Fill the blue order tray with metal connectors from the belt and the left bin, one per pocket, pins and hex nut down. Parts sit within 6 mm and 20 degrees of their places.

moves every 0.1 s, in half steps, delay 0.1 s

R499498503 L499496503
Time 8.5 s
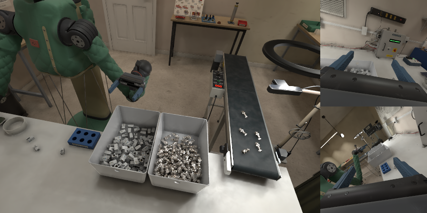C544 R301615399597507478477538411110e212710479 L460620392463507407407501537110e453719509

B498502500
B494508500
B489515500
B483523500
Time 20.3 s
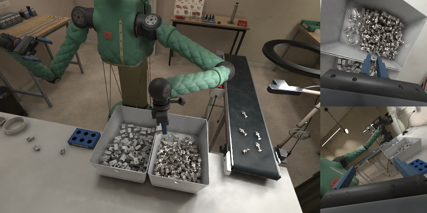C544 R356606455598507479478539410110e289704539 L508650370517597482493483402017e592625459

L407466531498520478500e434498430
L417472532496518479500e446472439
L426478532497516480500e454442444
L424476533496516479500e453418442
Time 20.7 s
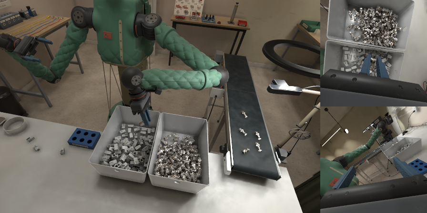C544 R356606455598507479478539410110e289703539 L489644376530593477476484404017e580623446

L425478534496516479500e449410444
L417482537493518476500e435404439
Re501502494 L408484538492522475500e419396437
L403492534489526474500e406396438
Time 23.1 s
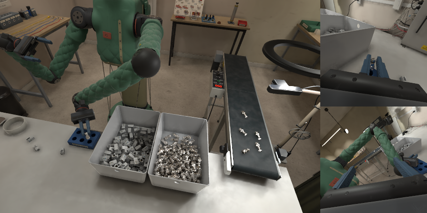C544 R355606456598507479478539410110e289703539 L412679381536525410407504464017e488586408

hold
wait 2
L506498501
L507498500
L506498501
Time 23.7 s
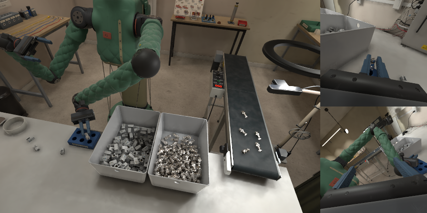C544 R355606456598507479478539410110e289703539 L412679380536525410407504464017e488586408

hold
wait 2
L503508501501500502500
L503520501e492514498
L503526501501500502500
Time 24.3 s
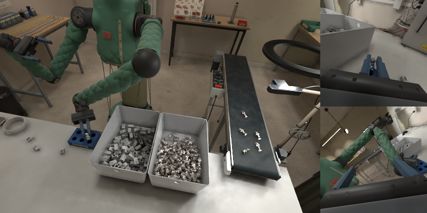C544 R355606456598507479478539410110e289703539 L412680380536526410407504464017e489587408

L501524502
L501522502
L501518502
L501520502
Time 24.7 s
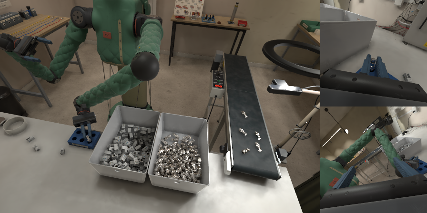C544 R355606455598507479478539410110e289703540 L412685380536526410407503464007e487590408

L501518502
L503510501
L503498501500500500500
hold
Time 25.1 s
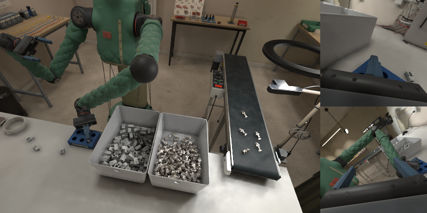C544 R355606456598507479478539410110e289703540 L412688380536526410407503464000e486593407

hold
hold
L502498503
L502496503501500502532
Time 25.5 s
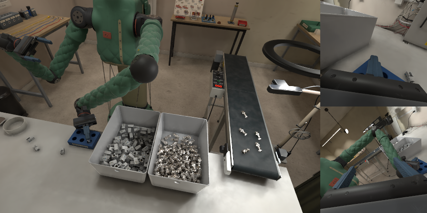C544 R355606455598507479478539410110e289703540 L412688380536526410407503464000e486592407

L502486503
L504472502
L507450500503500501500
L514432501505498504500
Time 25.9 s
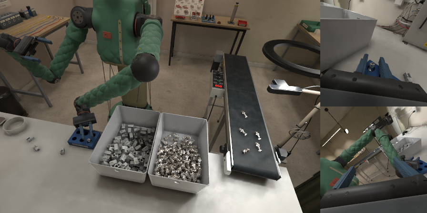C544 R355606455598507479478539410110e289703540 L412685380536526410407503464032e487591408

L528414499511498510500e561442507
L542404500517496516500e586436513
L557404498520496521500e613440520
L571414497525494525500e634452528
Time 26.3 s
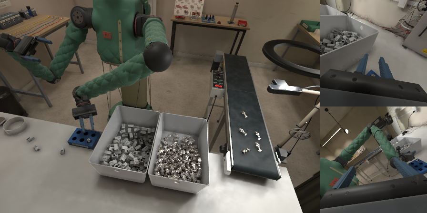C544 R355606456598507479478539410110e289703539 L418668380535537414407499462032e500579409

L582426496526492527500e641466535
L589440497527490528500e647480544
L599454498526490527500e649494552
L608468497525488525500e646506558
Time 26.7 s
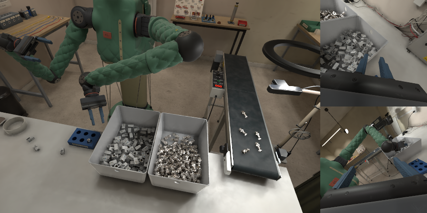C544 R355606456598507479478539410110e289703540 L435654379530558425411489456032e530570417

L614484498522484524500e636516562
L616492497519482523500e624522565
L617502499518480522500e616528567
L619508500517478520500e609528571
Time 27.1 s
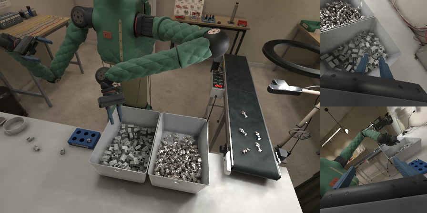C544 R356606456598507479478539410110e289703540 L458651378526573437419482444032e559572430

L618510501515476521500e602532574
L612508499513476520500e589532572
L615506500513476520500e588532578
L615506500511476522500e583532583
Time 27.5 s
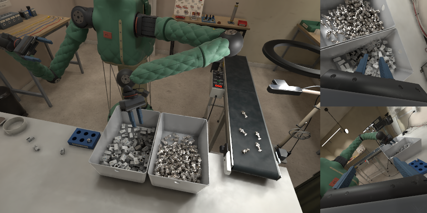C544 R356606455598507479478539410110e289703540 L482653378524583450433477430032e582578447

L617500499511476522500e578530586
L612498499509478523500e567534583
L613492496509478523500e564530585
L614492498508478521500e555526581
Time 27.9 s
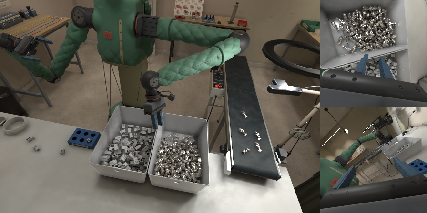C544 R356606455598507479478539410110e289703540 L505654378517590460449473418032e599584466

L613488496507478519500
L612490495506480517500
L609490494506482517500
L613492494506480517500
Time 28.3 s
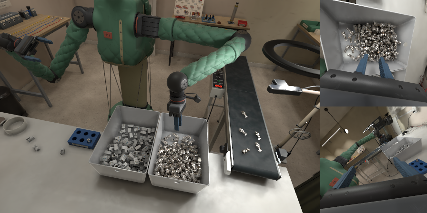C544 R356606455598507479478539410110e289703540 L529653376510594466466471411032e610591483

L610494496504480518500
L610498496504480518500
L611506498503480520500
L610514500504480521500
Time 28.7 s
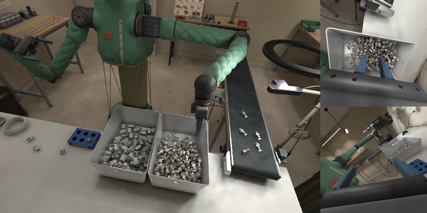C544 R356606455598507479478539410110e289703540 L552652375501596471483471406032e616596498

L608524504502478522500
L605530506501478525500
L603538507501476528500
L599542505502476529500
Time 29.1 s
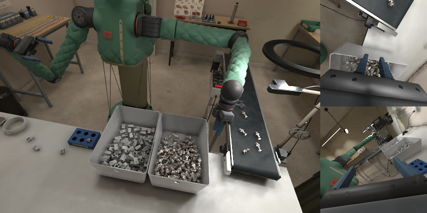C544 R356606455598507479478539410110e289703540 L574659375489595472502472404032e620600510

L598536499506476529500e500512512
L598530491509478530500
L594518482511478529500
L594512477513478529500
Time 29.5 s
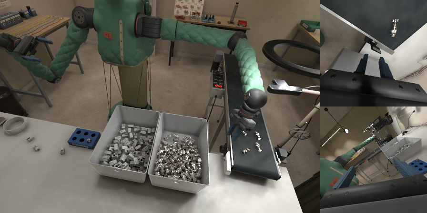C544 R356606455598507479478539410110e289704539 L595666374473592473523479405032e621603515

L582506478514480527500
L572506477513482525500
L556508480512486519500e482484440
L544512484508490514500e483484442
